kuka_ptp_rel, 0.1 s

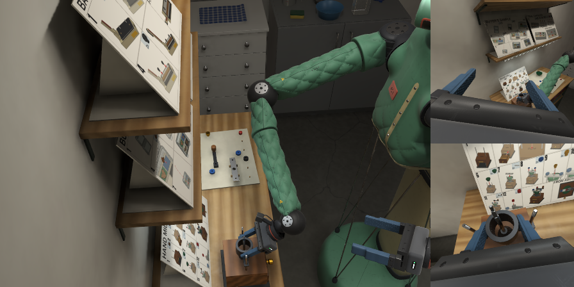R joints 78 -4 -109 89 25 -85 -71, 749 305 166, 80 -2 -60, -2 -100 0, 62. L joints 1 54 54 123 104 -75 144, 528 610 683, 82 -55 -16, -57 -74 -35, 110. Torso joints 894. Base. Camera 862 1073 1495, -4 -70 -72, -99 10 -5

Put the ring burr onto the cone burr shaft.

R: PTP_REL {A1 -0.82, A2 -0.19, A3 -0.53, A4 -0.85, A5 -0.71, A6 0.55, A7 0.31}
R: GRIP(51.8)
